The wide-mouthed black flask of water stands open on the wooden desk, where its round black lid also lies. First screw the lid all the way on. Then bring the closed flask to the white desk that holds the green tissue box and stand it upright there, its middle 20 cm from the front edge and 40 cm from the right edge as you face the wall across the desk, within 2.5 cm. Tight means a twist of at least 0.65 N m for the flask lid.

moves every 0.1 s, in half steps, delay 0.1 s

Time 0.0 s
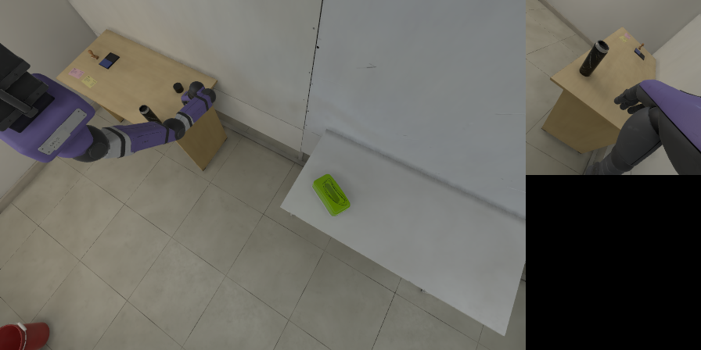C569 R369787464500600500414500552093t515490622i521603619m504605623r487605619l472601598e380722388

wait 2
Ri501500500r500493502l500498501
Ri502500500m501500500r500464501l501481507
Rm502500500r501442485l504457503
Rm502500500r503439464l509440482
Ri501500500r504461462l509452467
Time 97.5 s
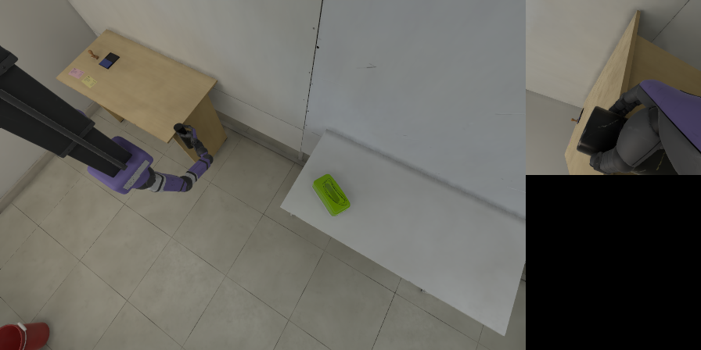C569 R324855470406482531526523594059t517504624i522577623m506579622r492529563l483531556e350830361

R461492518504502505500
hold
R459492519504504505500
R460492521508510507500
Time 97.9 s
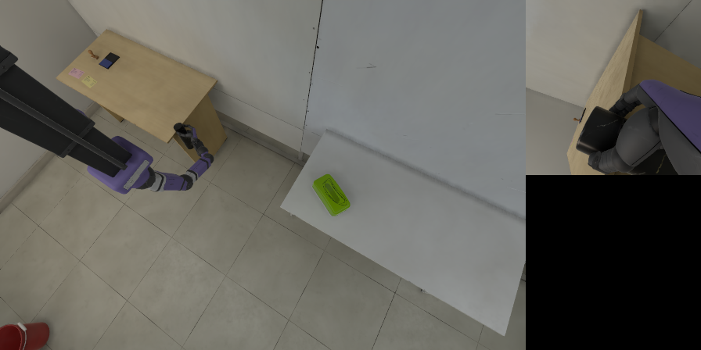C569 R324855470406482530526522594058t518504624i521577623m506578622r492529563l483531556e351829363

R460492521515518509500
R462494522517522509500
R464494526519524511500
R464492528519524511500
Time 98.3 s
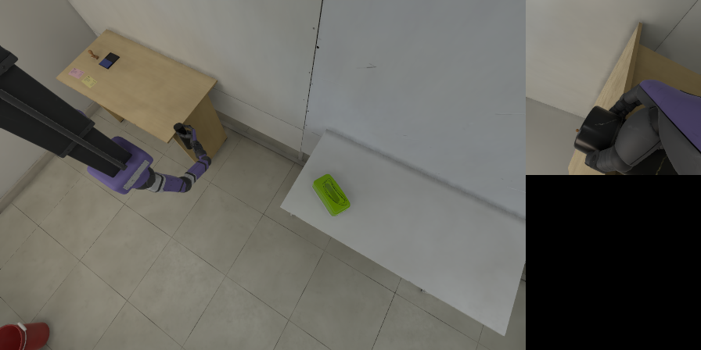C569 R324855470411476538535515592058t523503624i521576623m506576622r492529562l483531556e349830361

R464492528519524511500t496544489m500486496
R465492530519526511500
R465490533517524509500
R463488531512516509500
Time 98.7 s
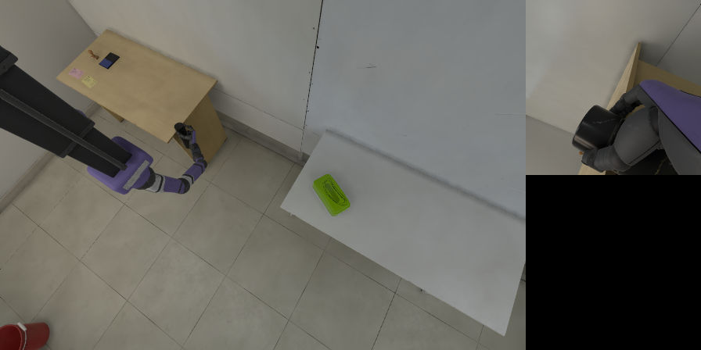C569 R325856471419467548549507587058t526503624i521575623m506575622r493529562l483531556e346830359

hold
hold
hold
hold
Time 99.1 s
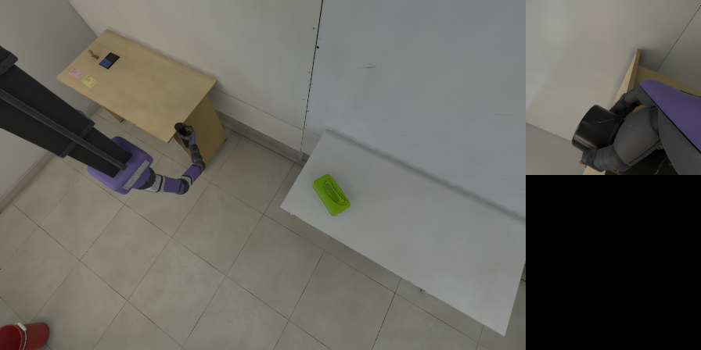C569 R325856471421465551552505585057t527503624i521575623m506575621r493529562l483531556e345831358

R462486535509508505500
R460486536515516506500
R458486538516520508500
R458484538516520508500
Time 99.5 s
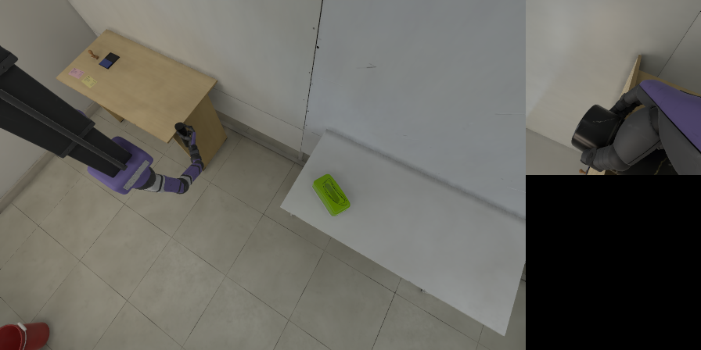C569 R326856471425462554558501582057t528503623i521575623m506575621r493529562l483531556e344831359

R459482542516520508500
R459482545516520508500
R457482546517520509500
R455480543519518511500
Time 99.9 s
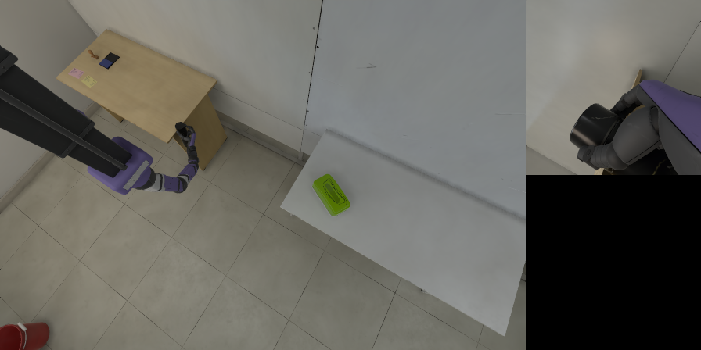C569 R327857472433458561569494572055t534504623i520575623m505573621r494528560l483531556e342830360

R447476536514506515500
hold
hold
hold
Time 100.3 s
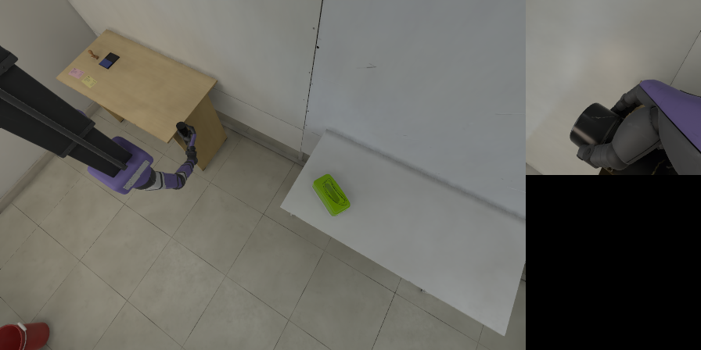C569 R328857473438455564575490565055t534504623i520576623m506574621r494528560l483531556e338829366

R447470536503490513500
R447466536503484513500
R446462535503482513500
R447460533504482515500
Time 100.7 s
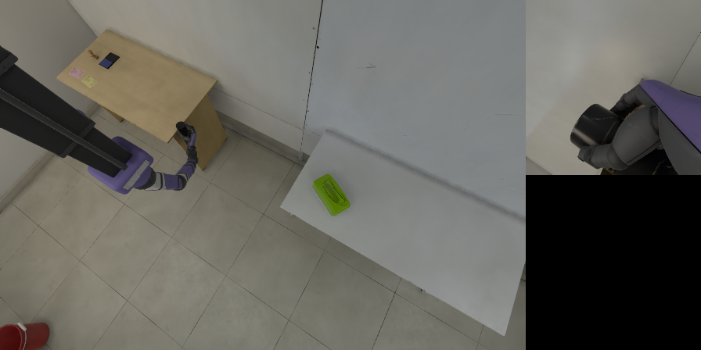C569 R328856473435457562572490569056t532504623i520576623m506574621r493528560l483531556e340829364

R446462532504482515500
R448464531504482515500
R449466529504482515500
R451468528503486513500
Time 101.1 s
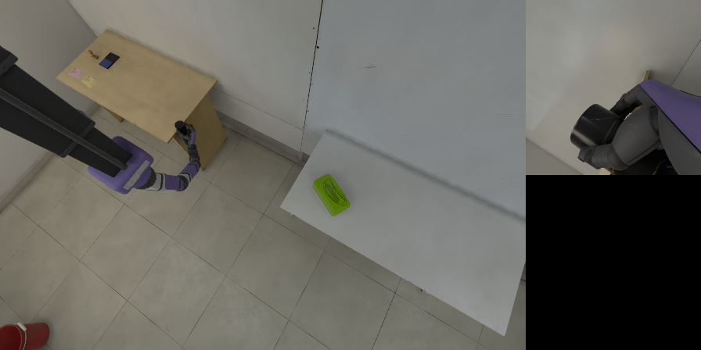C569 R327853473429457556565491576056t532504623i520576623m506574621r493528560l483531556e343830363

R452474530503490513500
R452480530
hold
hold
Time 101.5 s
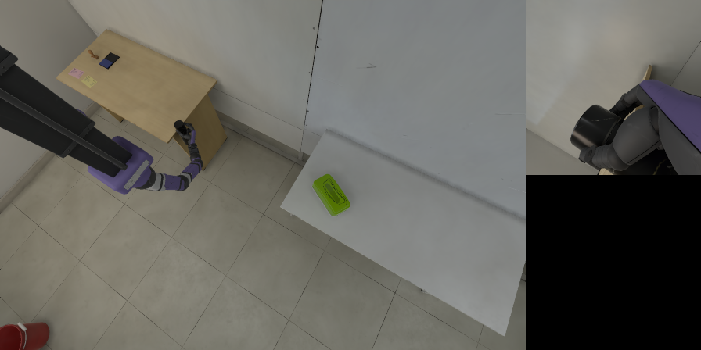C569 R327852473426458553561492579056t531503623i520576623m506574621r493528560l482531556e344830363

R453482534507504515500
R455484540508508514500
R458484543511512511500
R458482550513512513500
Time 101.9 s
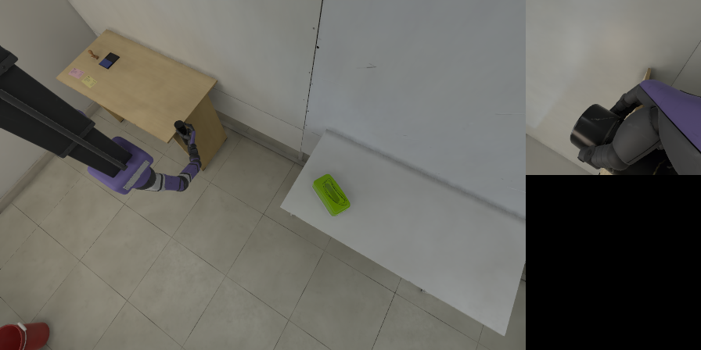C569 R327852473429457555564491576056t533503623i520576623m506573621r494528559l483531556e343830363

R459484552513514513500
R459484552511512511500t485544490
R457484549511510514500
R451480544511506514500
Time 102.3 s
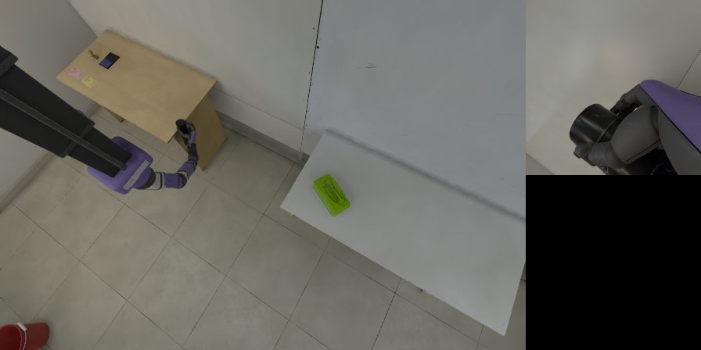C569 R329853476436455562574487566053t539505622i520576623m505571621r495527557l483531556e341829367

hold
hold
R442472533503492510500
hold
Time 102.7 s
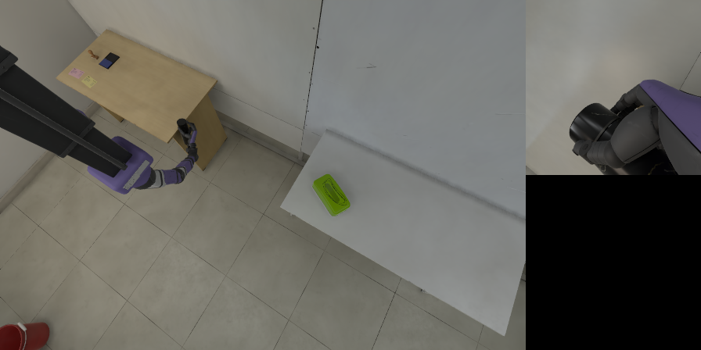C569 R330854478439452563577485562052t542506621i520576623m505570621r495528557l483531556e338826373

hold
R453474527496492511500
R462476520487490510500
R469480512483490508500
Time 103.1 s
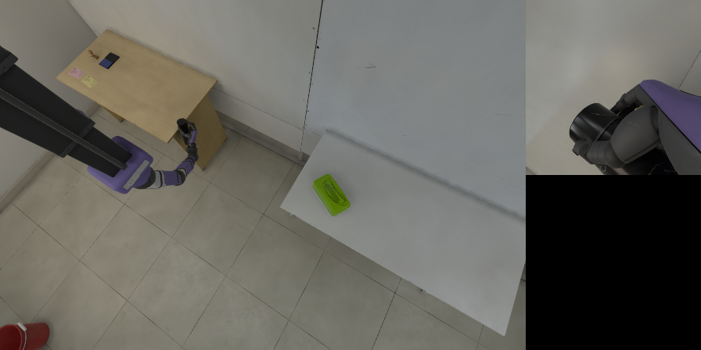C569 R330853477438455564576487564053t541506622i520576623m505571621r494528558l483531557e339827370

R480486510483492508500
R488490504484496505500
R497496500482498504500
R506498498481498502500
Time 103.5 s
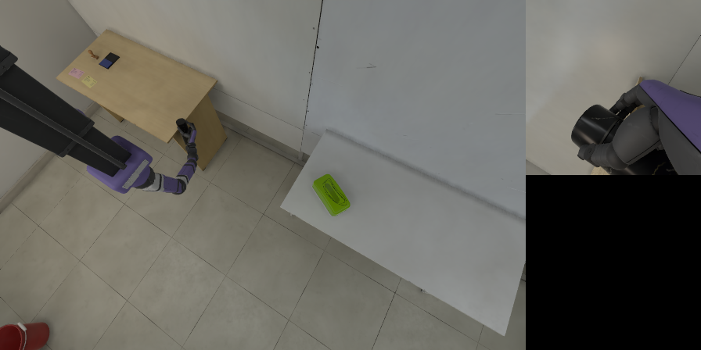C569 R329852476434463565572495570055t532505623i521577623m506574621r493529562l482531557e341831357

R513500495483500501500
R523494487490500500500t499541489m500483495l501500500
R529490482t507539489i499475495m499479494
R528490483t511539488
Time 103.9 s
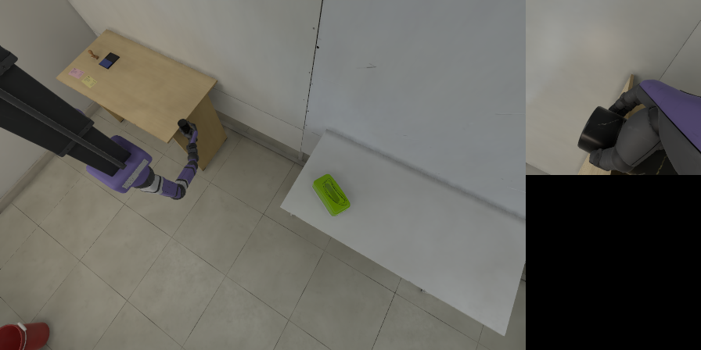C569 R332852474433470568571502571057t519507624i522579623m506580623r493529563l482531557e342832349

R520490490t510539488i499474495
R512492496
Rt503538490i499473495m500481494
hold
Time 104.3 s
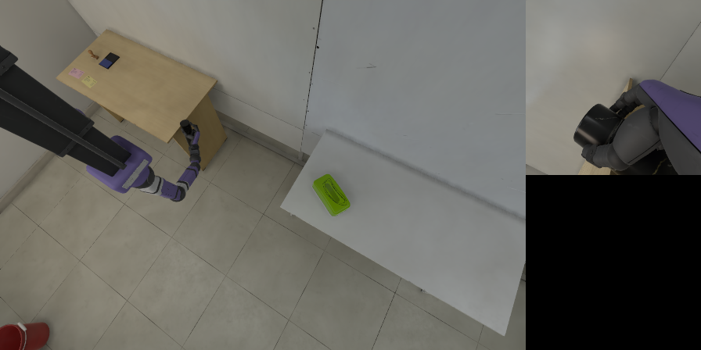C569 R337851472433470568571502570056t530508623i522580623m505577622r493529563l482531557e342832346

hold
Rt501538490
hold
R500498503498500501500
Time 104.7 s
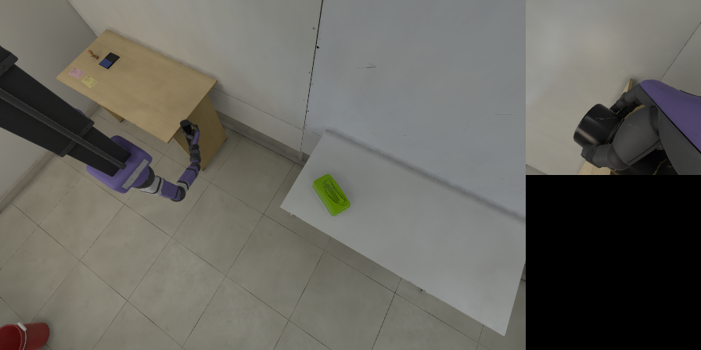C569 R336851472433470568571502570056t530507623i521580623m505577622r493529563l482531557e342832346

Rt502538490
R500498503
hold
hold
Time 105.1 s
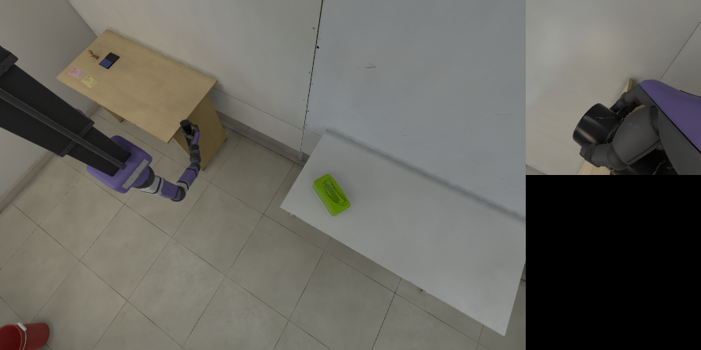C569 R336851472433470568571502570055t533507623i521579623m505576622r493529563l482531557e342832346

hold
hold
R507488499504500499500
R516476495510500497500
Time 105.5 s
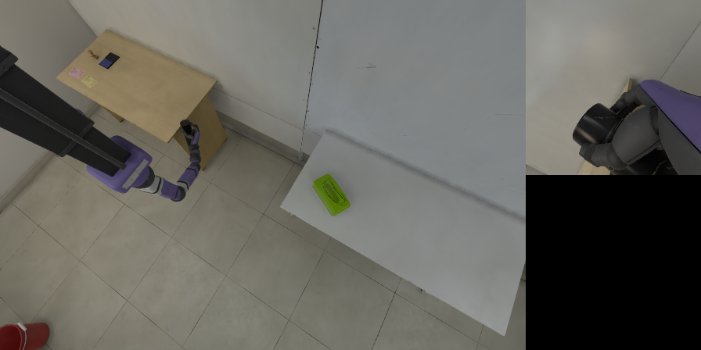C569 R337851472433470568571502570055t533507623i521579623m505576622r493529563l482531557e342832346

R530454489513500497500
R538436483513500497500
R542418480515502496500
R541408481515502496500
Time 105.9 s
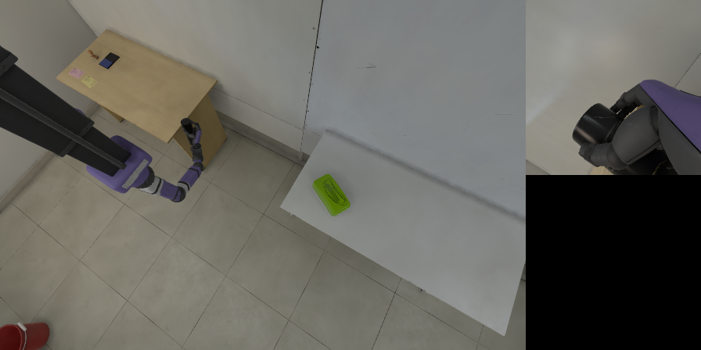C569 R343841469432465565571493570055t534507622i521579623m505576622r493529563l482531557e342832345

R538402483515506496500
R533402484515508496500
R529402485515512496500
R530400487513514497500
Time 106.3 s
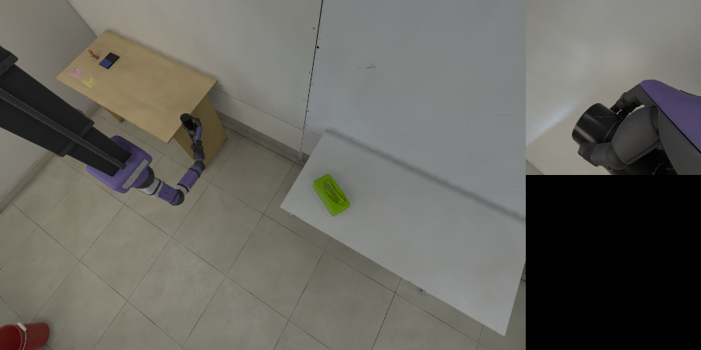C569 R351820465434461564574482565055t535507622i521579623m505575622r493529563l482531557e341832340

R532400485510516500500
R536402482504520502500
R543408474501522502500
R552414469500524500500
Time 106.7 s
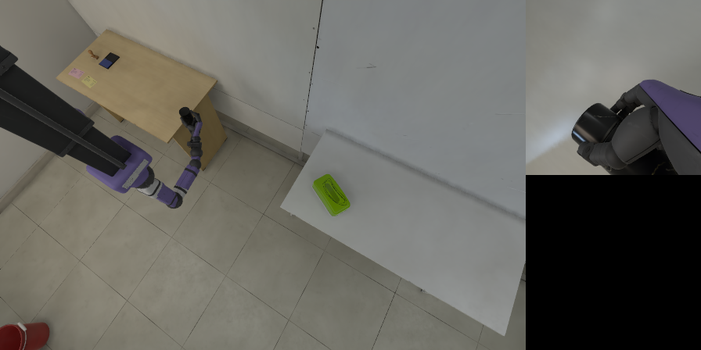C569 R358800461442458570581478554054t536507622i521579623m505575622r493529563l482531557e338832336

R564424465500524500500
R570432460501524502500t495538491
R575446456501526502500
R578456454501526502500
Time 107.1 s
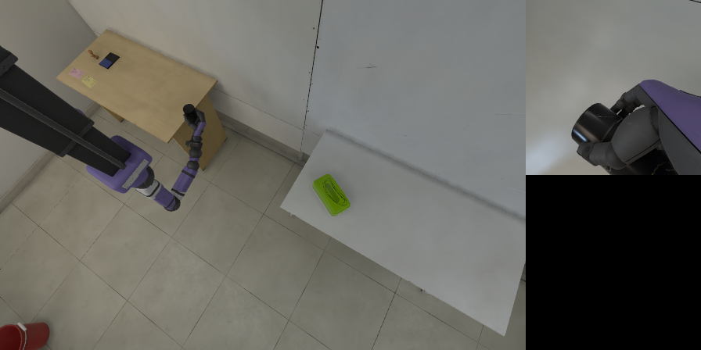C569 R373785453455458579589478539054t536507622i521578623m505574622r493529563l482531557e336832332

R583466453500526500500t494538491
R586474451500526500500
R587480449500526500500
R586484451501526502500
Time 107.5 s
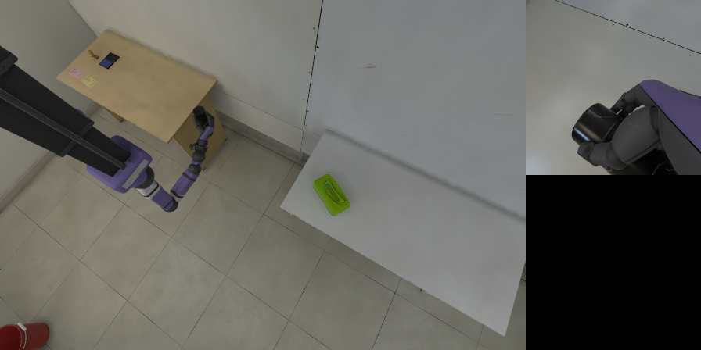C569 R391779443471459586595478521054t535507622i521578623m505574622r493529563l482531557e333832331

R587486452501526502500
R587486452501524502500
R589484451500522500500t494539490
R589486451500520500500
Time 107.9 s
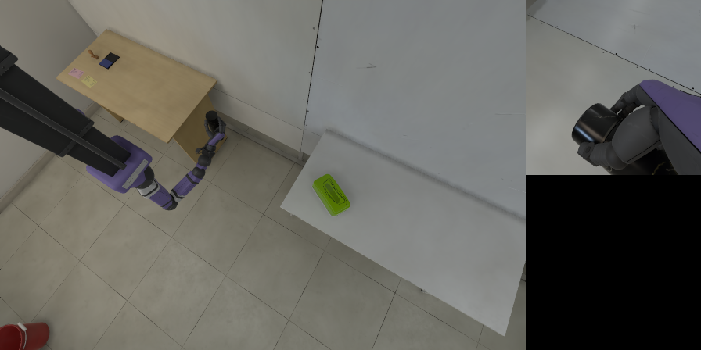C569 R410777432487459590597478504054t535507622i521578623m505574622r493529563l482531557e332832333

R589486451501518502500
R585486453501516502500
R576488458500514500500
R563490466500512500500
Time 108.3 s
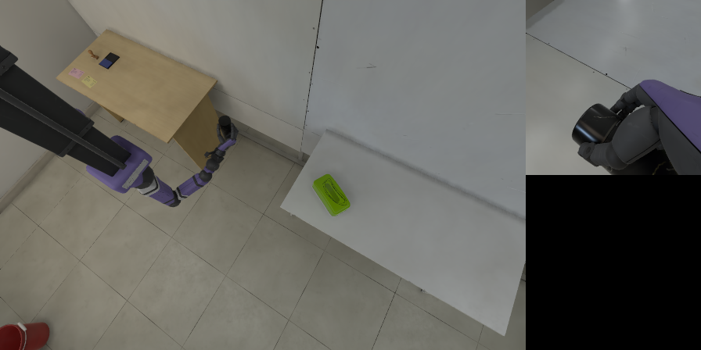C569 R429774421498458591597478492054t535507622i521578623m505575622r493529563l482531557e337832338

R543492477501508502500
R526494487501506502500
R511494494t494539490m500484494
R504496499
